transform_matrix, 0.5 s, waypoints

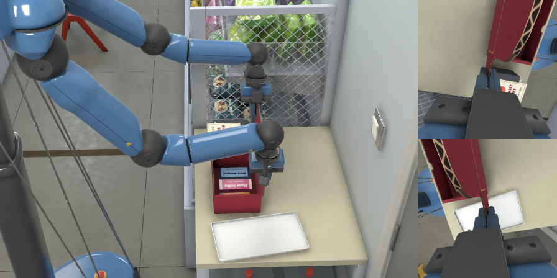R 619 -182 176, 5 25 -97, 98 -18 0, 7. L 666 91 176, -4 -25 -97, -99 16 0, 7. Base. Camera 212 -1414 1407, 15 75 -64, 98 -20 -1
right matrix: 0.171 0.984 0.049 0.619 0.952 -0.177 0.249 -0.182 0.254 0.004 -0.967 0.176; gripper: 0.007
left matrix: -0.153 -0.987 -0.040 0.666 -0.954 0.158 -0.254 0.091 0.257 0.000 -0.966 0.176; gripper: 0.007
base: 0.000 0.000 0.000

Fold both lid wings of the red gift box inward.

right matrix: 0.549 0.822 0.152 0.602 0.792 -0.570 0.218 -0.175 0.266 0.001 -0.964 0.176; gripper: 0.006
left matrix: 0.256 -0.964 0.071 0.647 -0.931 -0.265 -0.252 0.089 0.261 -0.001 -0.965 0.176; gripper: 0.006
base: 0.001 0.000 0.000
